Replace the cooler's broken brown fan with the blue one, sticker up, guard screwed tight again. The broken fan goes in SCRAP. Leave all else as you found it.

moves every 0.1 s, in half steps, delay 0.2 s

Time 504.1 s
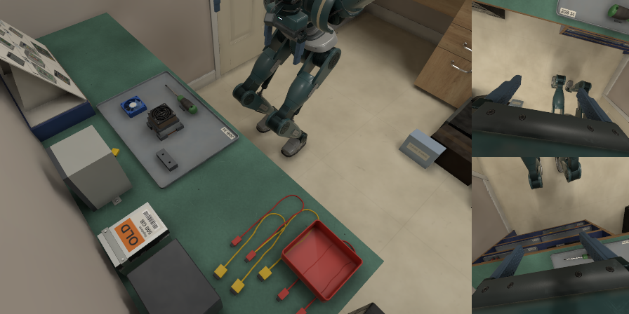C555 R472633516500600500563500422110e455591587 L533629439501600501436500577110e605582456

hold
B504501500
B513504500
B525508500
B536512500
B546515501
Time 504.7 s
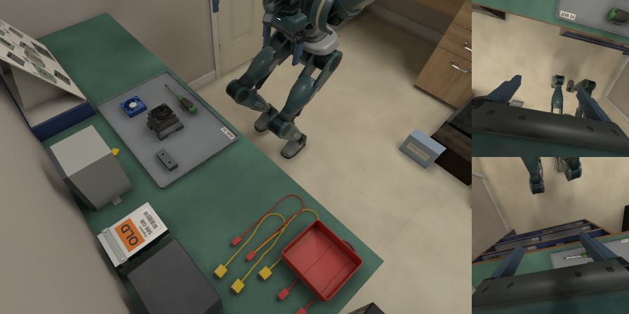C555 R470633513500600500563500422110e454591585 L531629436500600501437500577110e603582454

B553518501
B558519501
B559520500
B557519500
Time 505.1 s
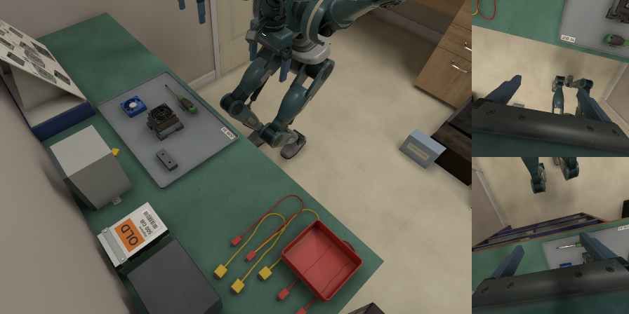C555 R459633494500600500563500422110e443591568 L519629417500600501436500577110e593582438

B553517500
B546515501
B537512501
B526508500
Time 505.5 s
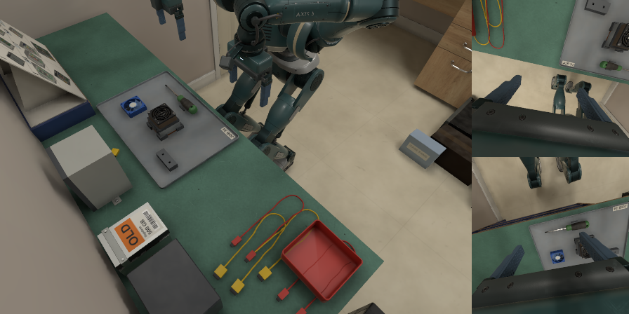C555 R445633471500600500563500423110e429591545 L505630395501600501436500577110e579582415

B513504500
hold
hold
hold
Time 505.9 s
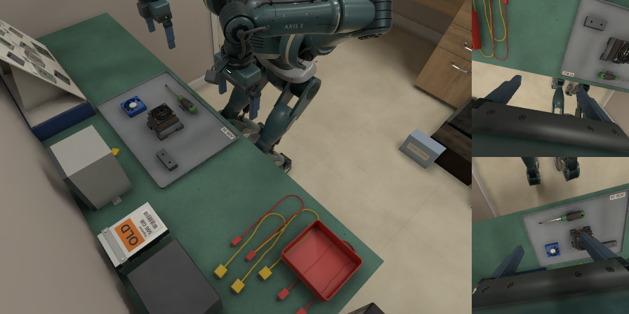C555 R439633463500600500563500423110e422591534 L500630386501600501436500577110e572582404

hold
hold
hold
hold
hold
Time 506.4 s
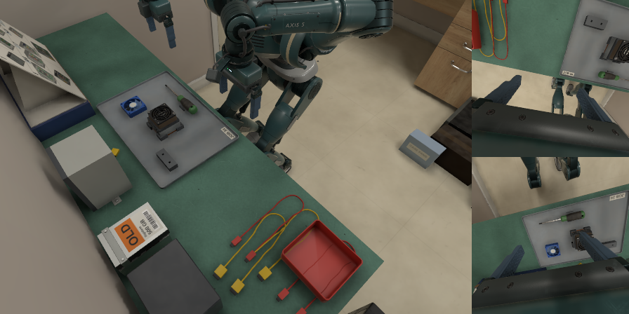C555 R440633463500600500563500423110e422591535 L500629387501600501436500577110e572582405

L503496496499498503500
L508492494500496504500
L512490492499494507500
L515486489497492508500
L519482484498492510500e530502508
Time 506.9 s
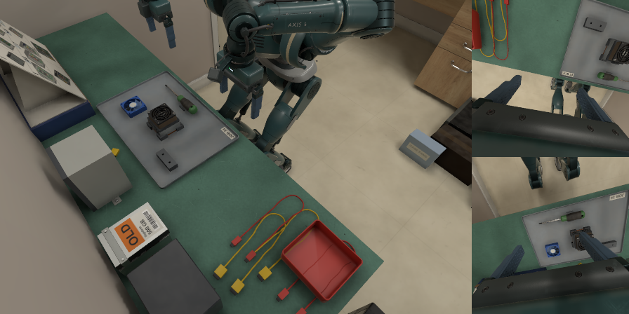C555 R439633463500600500563500423110e422591535 L501629386499600500435499576110e573582405

L524480484500490513500e536504510
L525478483499488516500e542510509
L527476483499486516500e544514508
L531476481500486518500e548518508
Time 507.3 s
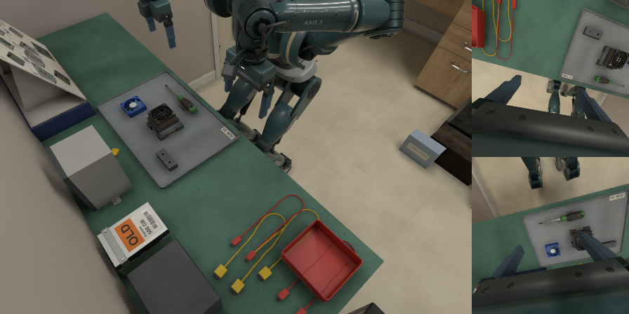C555 R439633463500600500563500423110e422591535 L505625383491600499430494572110e580584406

L533476480500486522500e553524508
L533476480500486524500e554530507
L531476481501486526500e552534506
L530478484502486528500e552540506
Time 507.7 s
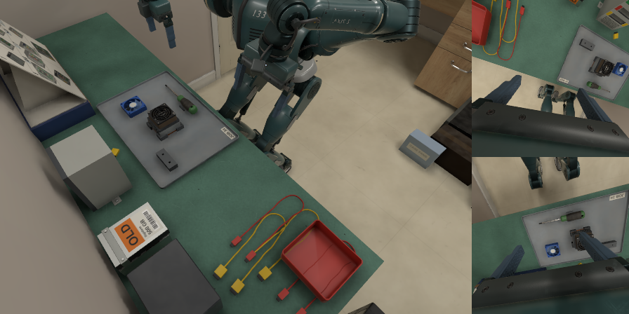C555 R439633463500600500563500423110e422591535 L511620379476597497425484564110e591588408

L529482486502488528500e551546505
L525482488503488530500e545552501
L521482488506490531500e539558497
L514484491507494532500e532562493
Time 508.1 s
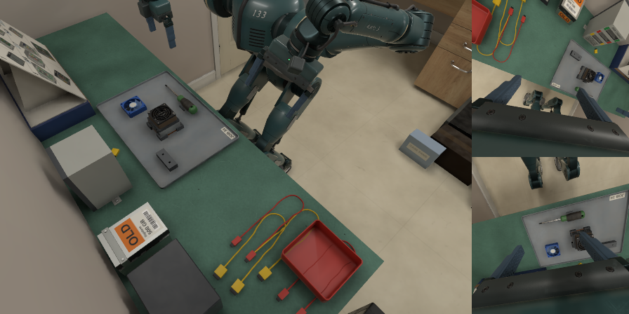C555 R439633463500600500563500423110e422591535 L518615375457590495424467556110e602597409

L506484495507496532500e526564490
L500484500507498532500e518566487
L490482502507500532500e507564483
L483478506507504532500e496564478
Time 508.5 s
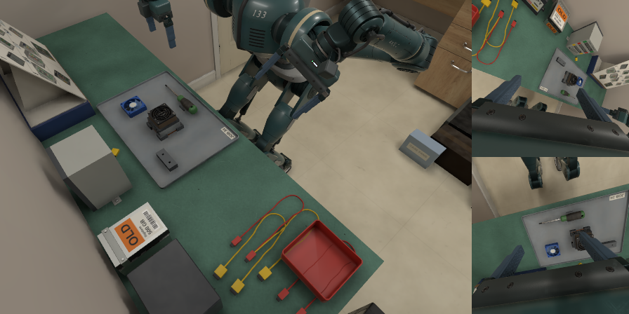C555 R440633463500600500563500423110e422591535 L521611374436577496432446550110e610610407

L477474511506506531500e488560475
L472472516505508529500e479554470
L467468515504510527500e472546469
L465466515500512524500e465540468
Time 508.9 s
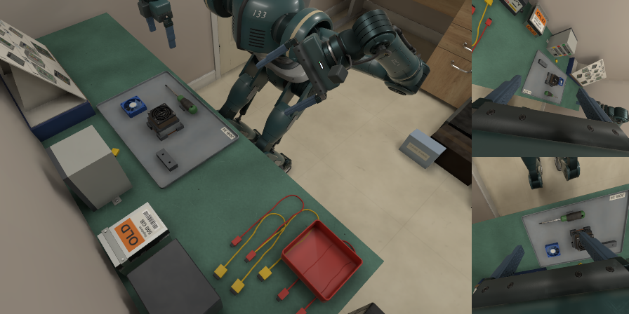C555 R439633463500600500563500423110e422591535 L517606375420559501448429548110e609624403

Re500498500 L461464516497512521500e458530467
L459460517495512518500e453522467
Re500496500 L458458520493512517500e450510470
Re502498499 L458460520491510513500e452500474
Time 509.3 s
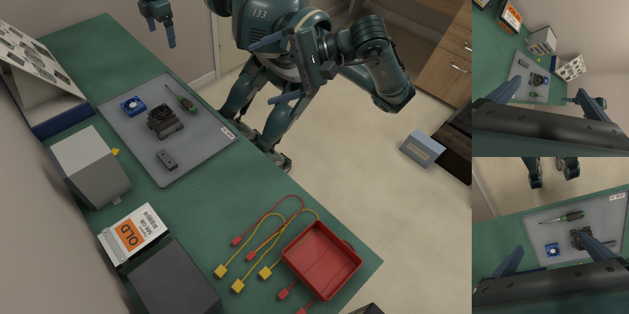C555 R440633463500600500563500423110e422591535 L511600378411545508465421551110e602633396

Re504500498 L457460525491510509500e450492475
Re504500498 L451464532491514504500e447484477
L445478542493516499500e443480478
L436498552495516489500e438470481
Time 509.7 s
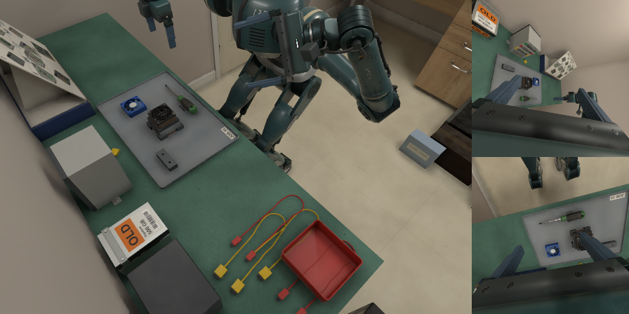C555 R440633463500600500563500423110e422590535 L501590384408536514479422559110e590633389

L433524559498516477500e442466485
L434546562502518466500e441468488
L444562560503516461500e443470492
L456572556504512458500e449474495
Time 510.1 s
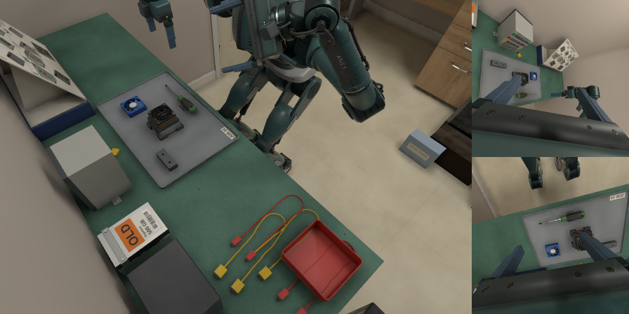C555 R440633463500600500563500423110e423590535 L489589393412542522481426564110e577627385

L467572551504510456500e453476498
L478570546502510457500e453476500
L485566538501508460500e461480501
L491558533499504465500e466480503
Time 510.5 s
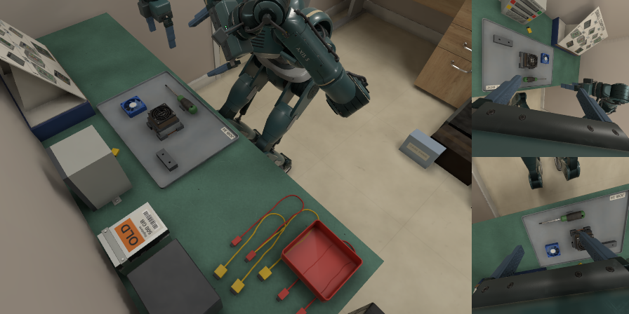C555 R439633463500600500563500423110e423590535 L477604407434568533464434565110e565621384

L496550529498502468500e470484503
L500544522498502472500e473486504
L501536517498502477500e479488503
L502526513498502481500e484490503
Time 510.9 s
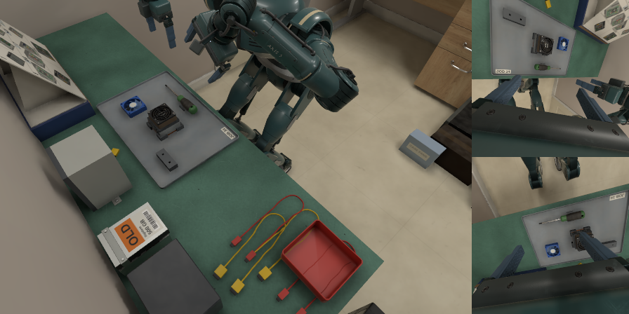C555 R440633463500600500563500423110e423590535 L475617414457584534449447568110e558617384

L502520510498502486500e486492502
L501514506498500490500e492496502
L502506504
hold
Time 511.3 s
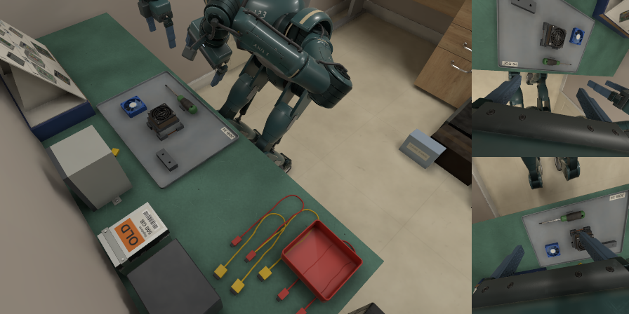C555 R439633463500600500563500423110e423590535 L475624417471590533443456569110e554615385

L500500500
hold
hold
R502506499500506500460
R503512496500516500460
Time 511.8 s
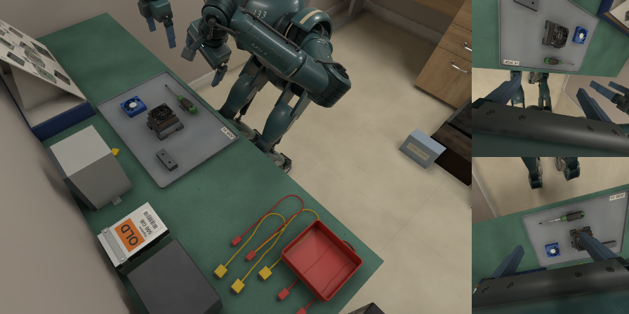C555 R439633463500600500563500423110e423590535 L475625418472591532442458569110e553614385

R505524491500528500460
R508534489500540500460
R509542487500550500460
R511546486500556500463
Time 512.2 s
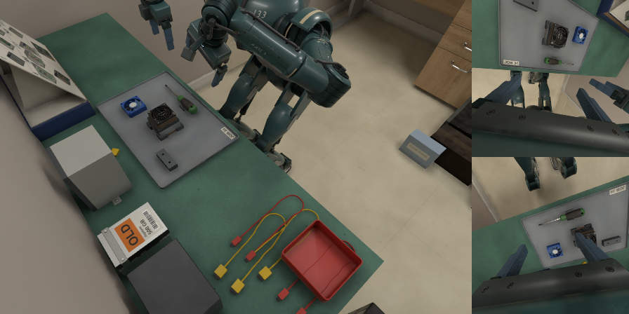C555 R440636462500600500554500416091e423591534 L475625418472591532442458569110e553614385

R511548486500558500500
R511548486500558500500
R510548484498558501500
R510548484498558501500e507496483
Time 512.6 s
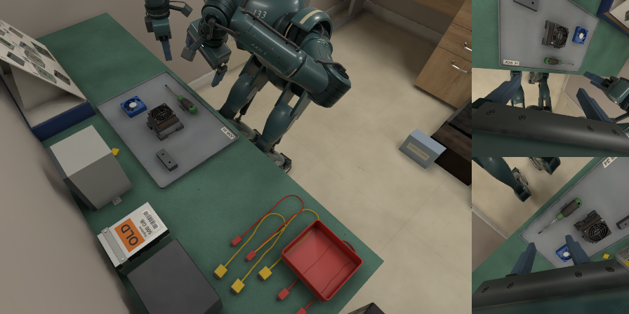C555 R443646459500600501516501401055e423591531 L475625418472591532442458569110e553614385

R510546484500558500500e510496480
R511546486500558500500e509498478
R511548486498558501500e508500479
R511548486498558501500e509500478
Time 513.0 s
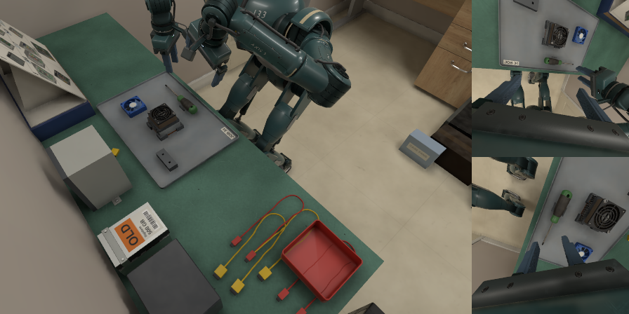C555 R445656456500600500472500404045e424591527 L475625418472591532442458569110e553614385

R509544487499554498500e509500478
R509536487499546498500
R506526490498532501500
R504516494498520501500
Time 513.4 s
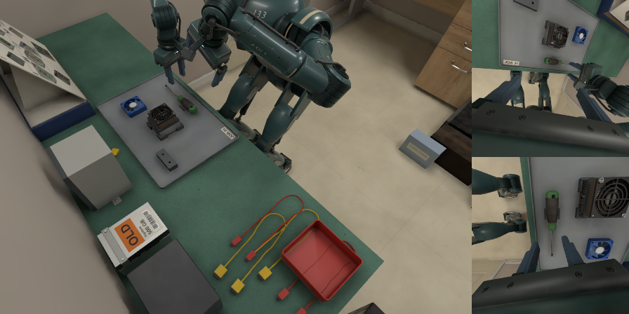C555 R447667453500600500435500424045e426591522 L475625418472591532442458569110e553614385

R501508497500510500500
R500502500
hold
hold
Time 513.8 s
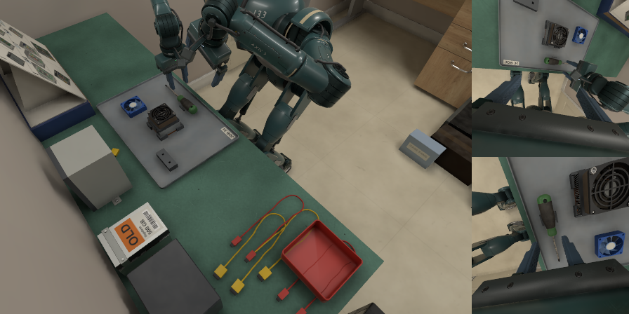C555 R448671452500600500422500437045e427591519 L475625418472591532442458569110e553614385

hold
R499512498
R497528499
R496550500
R495562498
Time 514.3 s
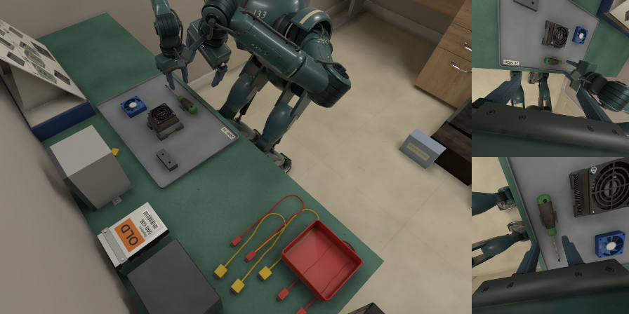C555 R448672451500600500422500437045e427592519 L475625418472591532442458569110e553614385

R496558497500498500500
R497546499
R498534501
R500528500
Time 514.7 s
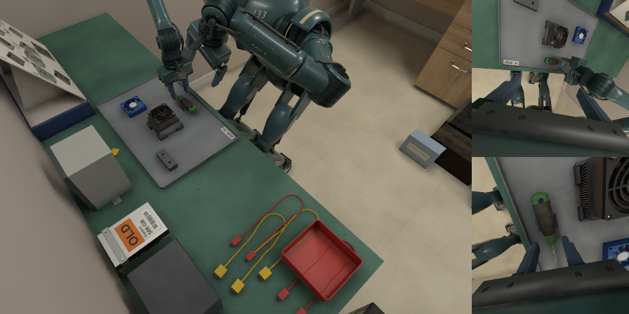C555 R448684451500600500423500436045e425597516 L475625418472591532442458569110e553614385

R500516500
hold
hold
R500500500500500500460
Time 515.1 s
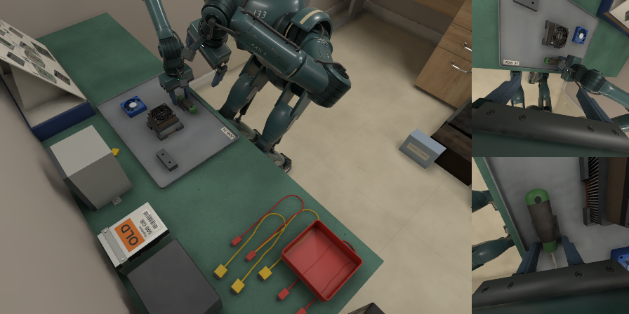C555 R448689451500600500423500436045e425600514 L475625418472591532442458569110e553614385

R500500500500500500460
R500500500500500500460
R500500500500500500466
hold
hold
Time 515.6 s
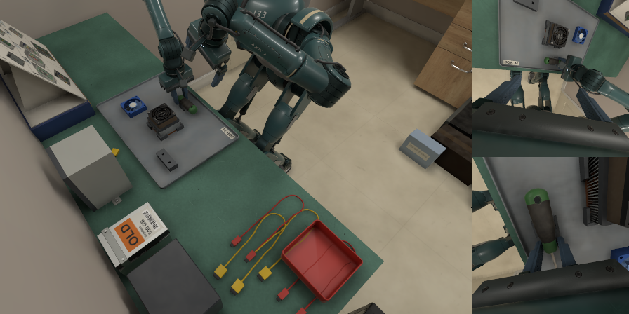C555 R448689451500600500423500436027e425600514 L475625418472591532442458569110e553614385

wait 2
R500486500
R500468500 L500500500502500499460
R502450499493500494500e499476527 L496500506503500501460
R504438498486500489500 L491502513504500505460
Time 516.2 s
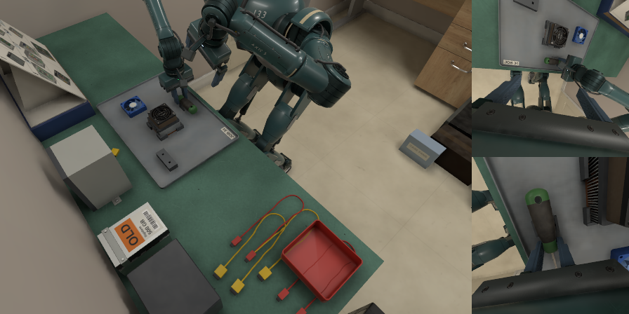C555 R447689451500600500423500436027e425599514 L475625418472591532442458569110e553614385

R506436495478500482500 L484504518508500507460
R507440492470500474500 L480504523511500508460
R507444492467498472500 L477504526511500510466
R506444493466498470500 L478504528511500510500
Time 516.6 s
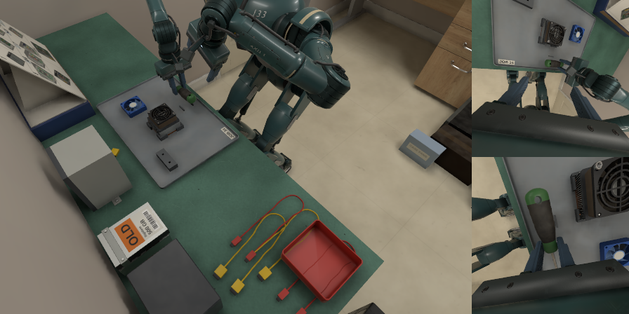C555 R448676451508599490423500436027e422596523 L473625420470588536443453568080e553615385

R507444492466500470500 L479504526511500510500
R507444492467500472500 L477504526511502510500
R506446493467500473500 L479504526511502510500
R504450494471500476500 L480504523511500508500
